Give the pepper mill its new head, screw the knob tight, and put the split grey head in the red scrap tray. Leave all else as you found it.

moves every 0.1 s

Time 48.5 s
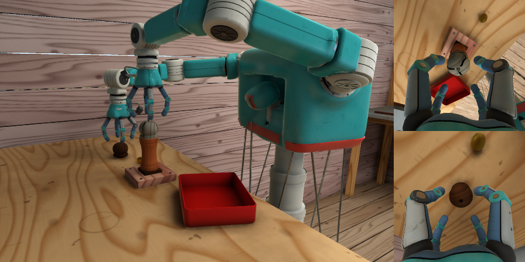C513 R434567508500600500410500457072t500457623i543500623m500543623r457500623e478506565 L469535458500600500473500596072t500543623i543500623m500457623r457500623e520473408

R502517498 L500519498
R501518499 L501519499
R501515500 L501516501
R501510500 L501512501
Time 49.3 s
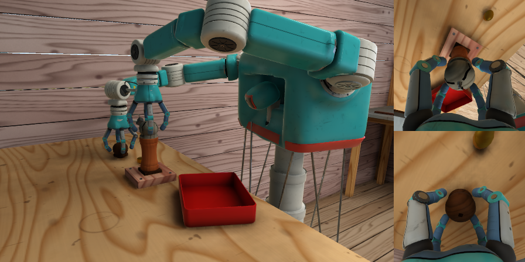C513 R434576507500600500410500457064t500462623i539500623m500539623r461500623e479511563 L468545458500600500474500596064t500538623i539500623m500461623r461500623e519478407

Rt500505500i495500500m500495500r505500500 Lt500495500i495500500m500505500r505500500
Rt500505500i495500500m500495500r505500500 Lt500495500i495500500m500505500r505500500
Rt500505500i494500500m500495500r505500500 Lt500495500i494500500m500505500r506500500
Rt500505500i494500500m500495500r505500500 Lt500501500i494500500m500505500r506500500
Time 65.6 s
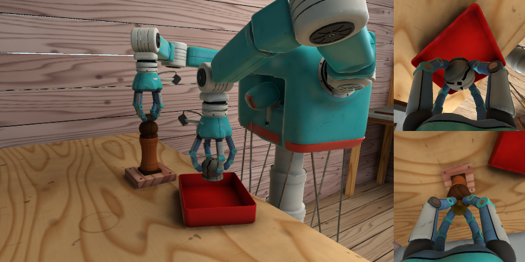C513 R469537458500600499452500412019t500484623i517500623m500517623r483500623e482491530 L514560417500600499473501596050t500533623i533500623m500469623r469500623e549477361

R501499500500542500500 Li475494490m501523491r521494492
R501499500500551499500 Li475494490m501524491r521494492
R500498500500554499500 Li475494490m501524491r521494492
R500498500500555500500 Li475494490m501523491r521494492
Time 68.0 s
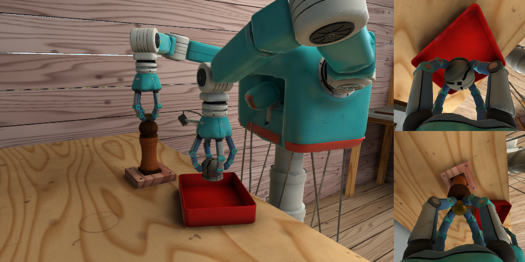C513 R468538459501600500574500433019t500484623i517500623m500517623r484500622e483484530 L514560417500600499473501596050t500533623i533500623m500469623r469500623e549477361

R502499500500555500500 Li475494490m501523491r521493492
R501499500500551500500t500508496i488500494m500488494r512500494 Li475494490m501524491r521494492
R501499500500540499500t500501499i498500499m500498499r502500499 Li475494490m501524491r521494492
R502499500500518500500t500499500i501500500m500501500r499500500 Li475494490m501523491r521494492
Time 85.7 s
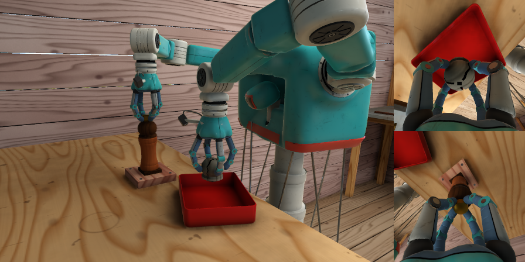C513 R468538459500600499442501582018t500485622i519500623m500516622r487500621e482489530 L514560417500600499473501596050t500533622i533500623m500469623r469500623e549477361

R501498500500555499500 Li476492491r521493492
R501498500500555500500e500501501 Li476492491r521493492
R501498501500555500500i462500471m501465472r531500476 Li476492491r521493492
R501498500500555499500m501465472 Li476492491r521493492
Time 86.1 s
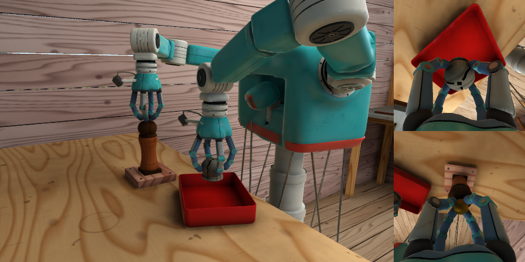C513 R468538459500600499521500598018t500485622i519500623m500516622r487500621e482489530 L514560417500600499473501596050t500533622i533500623m500469623r469500623e549477361

R501498500500555499500m502465472 Li476492491r521493492
R501498500500555500500m502465472 Li476492491r521493492
R501498500500555500500m502465472 Li476492491r521493492
R501498500500555500500m502465472 Li476492491r521493492
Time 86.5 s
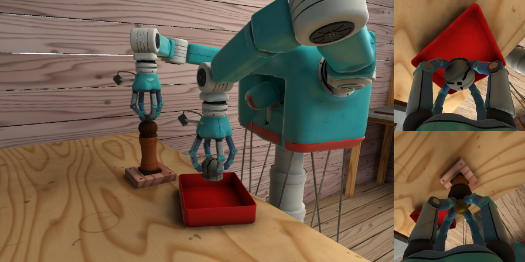C513 R468538458500600499587500550018t500485622i519500623m500516622r487500621e483487530 L514560417500600499473501596050t500533622i533500623m500469623r469500623e549477361

R501498501500556499500m502465472 Li476492491r521493492
R501498501500556499500m502465472 Li476492491r521493492
R501498500500555500500m502465472 Li476492491r521493492
R501498500500555500500t501524484m502465472r531500477 Li476492491r521493492
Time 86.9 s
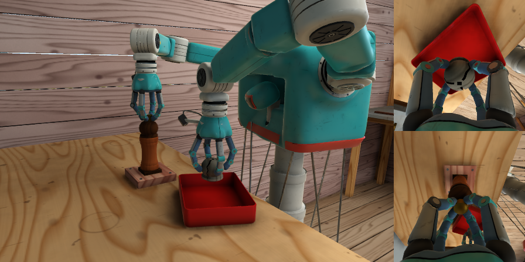C513 R468538458500600499595500469018t500485622i519500623m500516622r487500621e483486530 L514560417500600499473501596050t500533622i533500623m500469623r469500623e549477361

R501498500500555499500t501524484m502465472 Li476492491r521493492
R501498501500555499500t501524484m503465472 Li476492491r521493492
R501498501500555500500i462500470m503465471 Li476492491r521493492
R501498500501551500500t500516491i474500485m502476485r520500487 Li476492491r521493492
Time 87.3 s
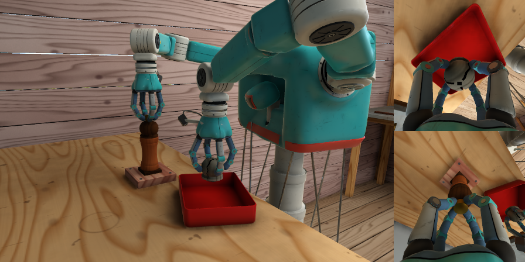C513 R468538459500600500541499409018t500485622i519500623m500516622r487500621e483484530 L514560417500600499473501596050t500533622i533500623m500469623r469500623e549477361

R501497500500540500500t500503498i495500498m500495498r504500498 Li476492491r521493492
Rt500499500i501500500m500501500r499500500 Li476492491r521493492
R501498500500483500500t500498500i502500500m500502500r498500500 Li476492491r521493492
R501498500500456500500t500497500i503500500m500503500r497500500 Li476492491r521493492
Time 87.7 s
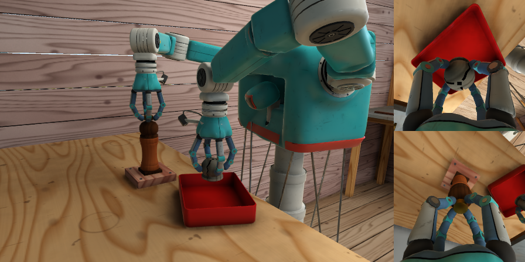C513 R468538458500600500529499404023t500482623i522500623m500519623r484500622e483483530 L514560417500600499473501596050t500533622i533500623m500469623r469500623e549477361

R501498500500446500500t500495500i505500500m500505500r494500500 Li476492491r521493492
R501498501500445501500t500494500m500506500r493500501 Li476492491r521493492
R501499501500445501500i502500500r494500501 Li476492491r521493492
R501499500500445501500m500502500r496500501 Li476492491r521493492
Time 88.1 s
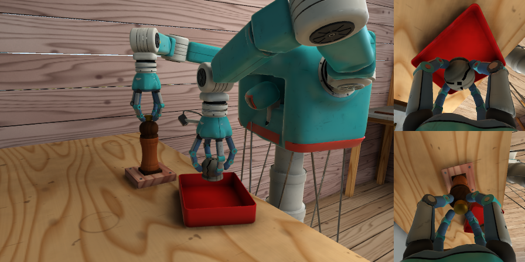C513 R468538458500600500594500466035t500476623i526500623m500525623r478500623e483485530 L514560417500600499473501596050t500533622i533500623m500469623r469500623e549477361

R501499500500445500500m500501500 Li476492491r521493492
R501499500500445500500r498500500 Li476492491r521493492
R501499500499445501500 Li476492491r521493492
R501498500499445501500r499500500 Li476492491r521493492
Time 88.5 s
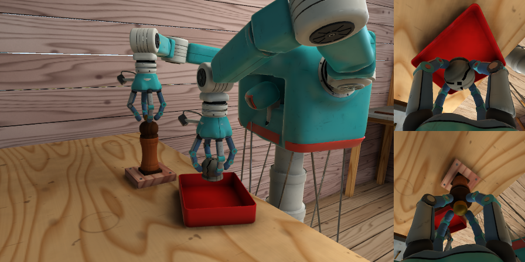C513 R468538458500600499588500547035t500476623i525500623m500525623r476500623e483487530 L514560417500600499473501596050t500533622i533500623m500469623r469500623e549477361

R501498501500445501500 Li476492491r521493492
R501499501500444501500 Li476492491r521493492
R501499500500444500500 Li476492491r521493492
R501498500500445500500 Li476492491r521493492
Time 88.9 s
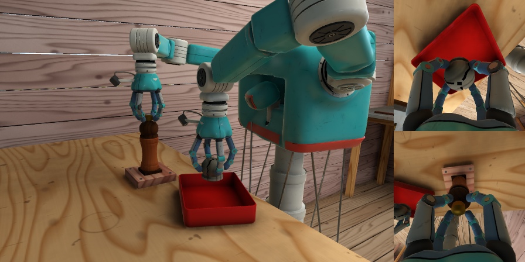C513 R468538458501600500524500597035t500476623i525500623m500525623r475500623e483488530 L514560417500600499473501596050t500533622i533500623m500469623r469500623e549477361

R502498500500445501500 Li476492491r521493492
R502499500500445501500 Li476492491r521493492
R501499500500445500500 Li476492491r521493492
R500499500500445500500 Li476492491r521493493
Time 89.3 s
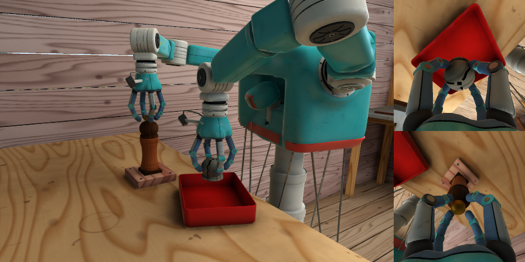C513 R468538458501600500444500583035t500476623i525500623m500525623r475500623e483489529 L514560417500600499473501596050t500533622i533500623m500469623r469500623e549477361

R501498501499445500500 Li476492491r521493493
R501498501499445500500 Li476492491r521493492
R501499501500445501500 Li476492491r521493492
R501499500500445501500 Li476492491r521493492
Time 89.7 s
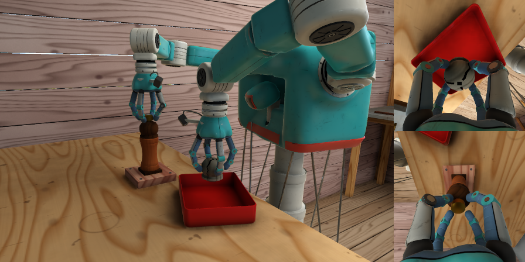C513 R468538458500600500401500515035t500476623i525500623m500525623r475500623e482490530 L514560417500600499473501596050t500533622i533500623m500469623r469500623e549477361

R501498500500445500500 Li476492491r521493492
R501498500500444500500 Li476492491r521493493
R501499500499444501500 Li476492491r521493493
R501499500499445501500t500504500i495500500m500496500r505500500 Li476492491r521493492
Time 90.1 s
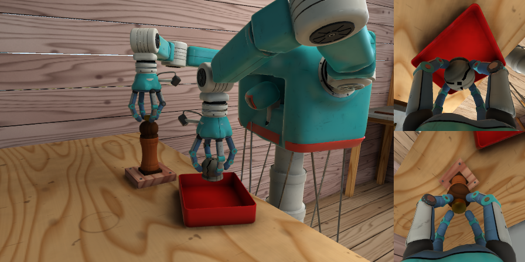C513 R468538458500600499423500436035t500476623i525500623m500525623r475500623e482491530 L514560417500600499473501596050t500533622i533500623m500469623r469500623e549477361

R501498501500445501500 Li476492491r521493492
R501498500500453500500i495500500m500496500 Li476492491r521493492
R501499500500475500500t500504500i495500500m500495500r505500500 Li476492491r521493492
Rt500504500i495500500m500495500r505500500 Li476492491r521493493
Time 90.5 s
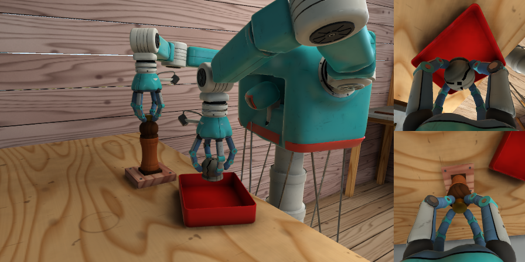C513 R469538458501600499467500406026t500480623i520500623m500520623r481500623e482491529 L514560417500600499473501596050t500533622i533500623m500469623r469500623e549477361

Rt500500501i497500500r505500500 Li476492491r521493493
Rt500498500i500500499m500495500r505500500 Li476492491r521493493
R500499500500504500500i500500499m500495500r501500500 Li476492491r521493492
R500499500500515500500t500505498i492500497m500495498r506500497 Li476492491r521493492
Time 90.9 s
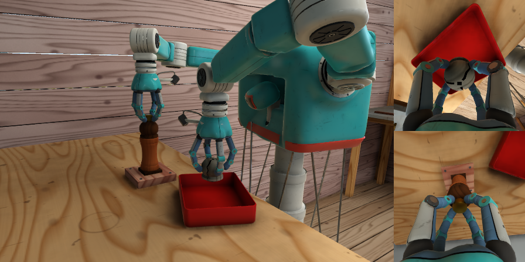C513 R468538458501600499464500407024t500479623i521500623m500517624r484500624e482491529 L514560417500600499473501596050t500533622i533500623m500469623r469500623e549477361

R501498501500528500500t500518492i474500487m500478487r523500486 Li476492491r521493492
R501498501500542500500t500525486i465500477m500469477r532500477 Li476492491r521493492
R501498500500552500500 Li476492491r521493493
R501498500500555499500t500522487i468500478 Li476492491r521493493
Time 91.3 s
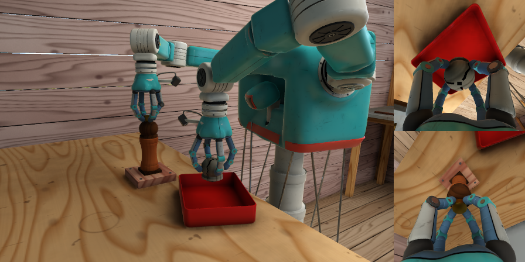C513 R468538458500600500413500451019t500483622i518500623m500515622r485500622e482490530 L514560417500600499473501596050t500533622i533500623m500469623r469500623e549477361

R501498500500555499500 Li476492491r521493493
R501498500500555500500 Li476492491r521493492
R501498500500555500500 Li476492491r521493492
R501498500500555500500 Li476492491r521493492
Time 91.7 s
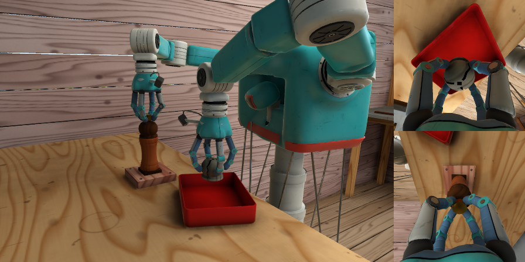C513 R468538458500600499405501532019t500483622i518500623m500515622r485500622e482490530 L514560417500600499473501596050t500533622i533500623m500469623r469500623e549477361

R501498500500556500500 Li476492491r521493492
R501498500500555499500e500501500 Li476492491r521493493
R501498500500555499500 Li476492491r521493493
R501498500500555500500 Li476492491r521493493
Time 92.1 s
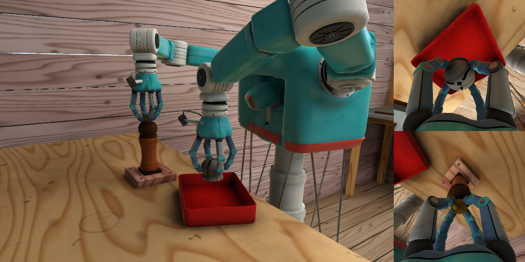C513 R468538458501600499460501592019t500483622i518500623m500515622r486500622e482489530 L514560417500600499473501596050t500533622i533500623m500469623r469500623e549477361

R501498500500555500500 Li476492491r521493492
R501498500500556500500 Li476492491r521493492
R501498501501556500500t500524484i465501474m499468475r533501474 Li476492491r521493492
R501498501500556499500t500527481i462501469m499465471r536501469 Li476492491r521493492
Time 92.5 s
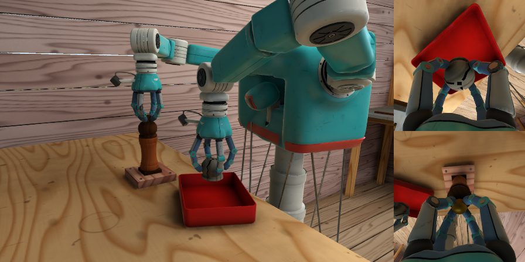C513 R469538458500600500541500591018t500483622i518500623m500515622r486500622e483488530 L514559417500600499473501596050t500533622i533500623m500469623r469500623e549477361

R500498500500556499500t500529479i459501465m499463467r538501465 Li476492491r521493493
R500498500500555500500i459501464m499462466r538501465 Li476492491r521493493
R501498500500550500500i460501465m499462466r538501465 Li476492491r521493493
R501498501500536500500i460501465r538501466 Li476492491r521493492
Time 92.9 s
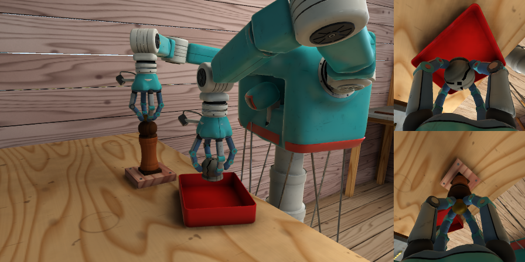C513 R468538458500600499592500538018t500483622i518500622m500515622r486500622e483487530 L514560417500600499473501596050t500533622i533500623m500469623r469500623e549477361

R501498501500524500500 Li476492491r521493492
R501498500500499500500i460501465m499463467r538501466 Li476492491r521493492
Ri460501465m499463467r538501466 Li476492491r521493493
Ri460501465m499463467r538501466 Li476492491r521493493
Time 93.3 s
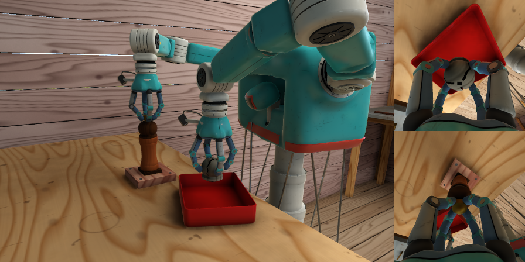C513 R468538458501600500594500535018t500483622i518500622m500515622r486500622e483487530 L514560417500600499473501596050t500533622i533500623m500469623r469500623e549477361

Ri460501465m499463467r538501466 Li476492491r521493493
Ri460502465m499463467r538502466 Li476492491r521493492
Rt500527482i462502469m499465471r536502470 Li476492491r521493492
Rt500513493i480501489m499482489r519501489 L501499500i476492491r521493492
R501498501500501500500t500499500i500500501m500500501r500500501 L501500500i476492491r521493493
Rt500498500i501500500m500501500r499500500 L501503500i476492491r521493493
R501498500500501500500t500497500i502500500m500502500r498500500 L500505500i476492491r521493493
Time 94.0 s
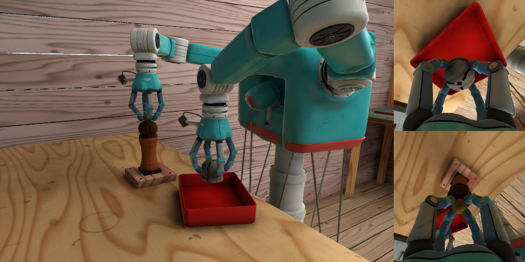C513 R469538458501600500594500534023t500480623i520500624m500517623r483500623e483487530 L514561417500600499473501596050t500533622i533500623m500469623r469500623e549478361

Rt500497500i503500499m500503499r497500499 L500508500i476492491r521493492
R500499500500501500500t500490500i510500499m500512499r488500499 L501510500501500500500i476492491r521493492
R500494501t500484500i517500500m500522499r478500499 L501510500i476492491r521493492
R501488501t500487500i515500500m500523499r481500500 L501511500i476492491r521493493
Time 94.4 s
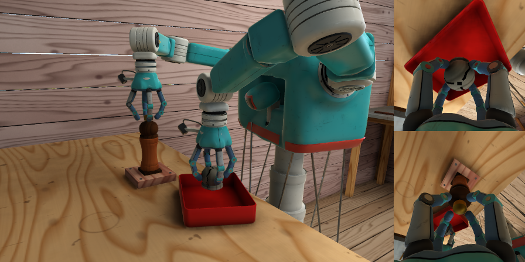C513 R468536458501600500594499533048t500469623i530500623m500530622r470500622e483486530 L514566416500600500473500596050t500533622i533500623m500469623r469500623e548480360

R502478503m500512500r489500500 L501511501i476492491r521493493
R503469507i504500500m500503501r496500501 L501510501i476492491r521493493
R506465516t500499500 L500508500i476492491r521493492
R509465526m500498501 L501507500i476492491r521493492
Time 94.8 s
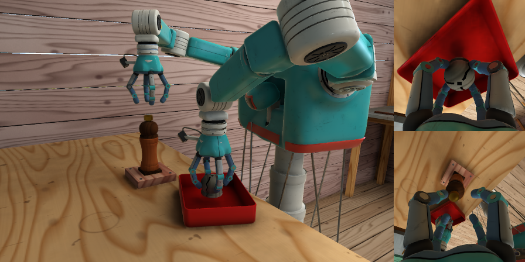C513 R469525462501600500594500533060t500464623i536500623m500538623r463500623e483480533 L514570416500600500473500596050t500533622i533500623m500469623r469500623e547484361

R511472533 L501505501i476492491r521493492
R511479534 L501504501i476492491r521493493
R509487528500500500500 L501503500i476492491r521493493
R506492518 L501502500i476492491r521493493
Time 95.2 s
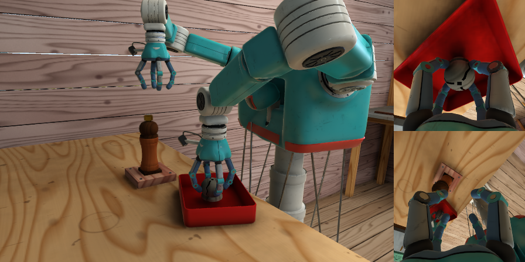C513 R473516477500600499594500533059t500464623i537500623m500537623r463500623e482475547 L514573417500600500473500596050t500533622i533500623m500469623r469500623e546485361

R504495509 Li476492491r521493492
Li476492491r521493492
Li476492491r521493492
Li476492491r521493493
Li476492491r521493493
